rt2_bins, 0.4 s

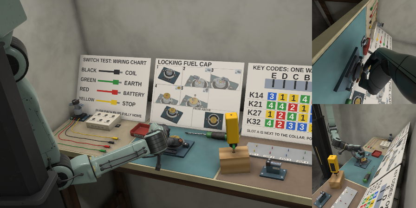R 479 -349 51, 69 -52 -50, 60 80 0, 0, tips 22 41 129, 25 67 130, 8 52 85, -13 49 75. Camera -899 -640 949, 86 21 -46, 15 -98 -16

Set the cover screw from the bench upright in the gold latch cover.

0 128 128 128 128 128 128 232 128 126 128 127 135 128 128 128 130 128 128 131
